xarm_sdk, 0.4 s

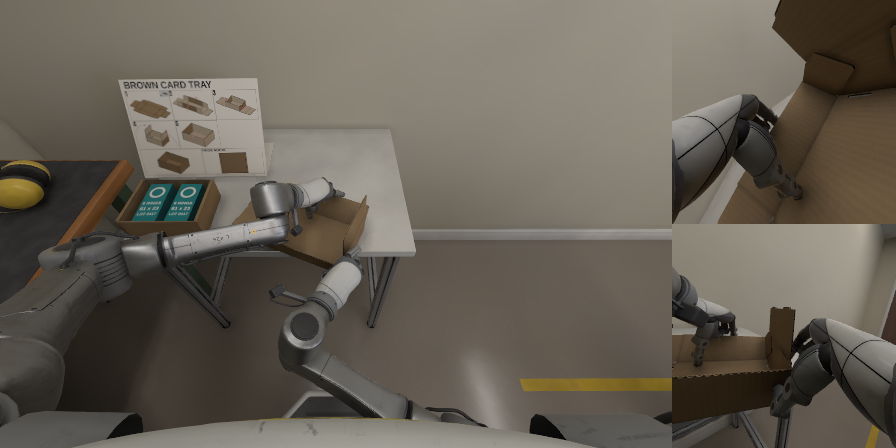R 471 -11 56, 70 -3 -71, 47 -73 49, 30, tips 14 18 122, 16 81 123, 7 47 80, -11 43 71. L 673 30 35, 37 -14 -92, -51 79 -33, 70, tips 9 7 133, 16 -111 135, 7 -47 80, -11 -43 71. Base. Head 0 52. Camera 124 1 649, 62 0 -79, 0 -100 0
right.set_servo_cartesian([470.9, -10.8, 55.7, 145.3, -30.1, 51.7])
right.set_gripper_position(246)
right.move_thumb(14.3, 17.9, 122.3)
right.move_index(16.5, 80.9, 123.5)
right.move_middle(6.8, 47.3, 79.9)
right.move_ring(-10.9, 43.0, 71.0)
left.set_servo_cartesian([673.3, 29.7, 35.0, -160.0, 12.9, -142.6])
left.set_gripper_position(576)
left.move_thumb(9.2, 7.4, 132.8)
left.move_index(16.0, -110.7, 134.7)
left.move_middle(6.9, -47.3, 80.4)
left.move_ring(-11.1, -43.4, 71.2)
base.move(0.0, 0.0, 0.0)
head.move(0.1, 52.0)

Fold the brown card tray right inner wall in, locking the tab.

right.set_servo_cartesian([486.8, -13.9, 71.0, 140.0, -26.7, 60.9])
right.set_gripper_position(160)
right.move_thumb(15.0, 22.7, 122.4)
right.move_index(16.2, 80.4, 122.9)
right.move_middle(6.8, 47.3, 80.0)
right.move_ring(-10.9, 43.0, 71.1)
left.set_servo_cartesian([657.5, 25.2, 22.2, -153.0, 13.7, -157.6])
left.set_gripper_position(570)
left.move_thumb(10.0, 5.2, 134.0)
left.move_index(16.6, -112.5, 134.1)
left.move_middle(6.9, -47.4, 80.4)
base.move(0.0, 0.1, 0.0)
